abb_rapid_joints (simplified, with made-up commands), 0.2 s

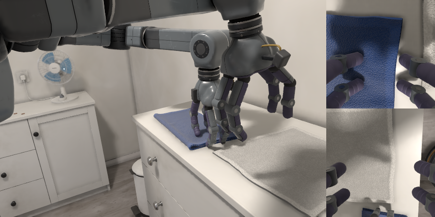R joints 91 -1 -89 72 85 -83 -149, 669 212 1098, 12 11 -99, -73 -66 -16, 99, tips 22 -59 176, 22 59 176, -22 59 176, -22 -59 176. L joints 51 76 -58 101 -102 89 -29, 532 389 972, -4 6 -100, 62 -78 -7, 52, tips 22 35 176, 22 -35 176, -22 -36 176, -22 35 176. Torso joints 728. Camera 673 -338 1313, -34 88 -31, 94 33 -10
T_ROB_R: MoveAbsJ [90.5,-1.1,-88.5,72.4,85.3,-83.4,-148.5], v10, fine, tool0;
T_ROB_R: g_MoveTo 99.2;
T_ROB_R: Set_thumb [22.3,-59.4,175.8];
T_ROB_R: Set_index [22.1,59.0,175.8];
T_ROB_R: Set_middle [-22.1,59.1,175.7];
T_ROB_R: Set_ring [-22.1,-59.2,175.7];
T_ROB_L: MoveAbsJ [50.8,75.8,-58.2,100.5,-102.1,88.9,-28.8], v10, fine, tool0;
T_ROB_L: g_MoveTo 51.7;
T_ROB_L: Set_thumb [22.1,35.5,175.9];
T_ROB_L: Set_index [22.1,-35.4,175.8];
T_ROB_L: Set_middle [-22.1,-35.5,175.7];
T_ROB_L: Set_ring [-22.1,35.2,176.2];
Set_torso [728.1];

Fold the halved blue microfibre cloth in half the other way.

T_ROB_R: MoveAbsJ [90.5,-1.2,-88.5,72.3,85.2,-83.4,-148.6], v10, fine, tool0;
T_ROB_R: g_MoveTo 99.7;
T_ROB_R: Set_thumb [22.3,-59.2,175.8];
T_ROB_R: Set_index [22.1,59.3,175.8];
T_ROB_R: Set_middle [-22.1,59.4,175.7];
T_ROB_R: Set_ring [-22.1,-59.5,175.7];
T_ROB_L: MoveAbsJ [50.6,75.8,-58.3,100.4,-102.1,88.5,-28.9], v10, fine, tool0;
T_ROB_L: Set_index [22.1,-35.5,175.8];
T_ROB_L: Set_middle [-22.1,-35.7,175.7];
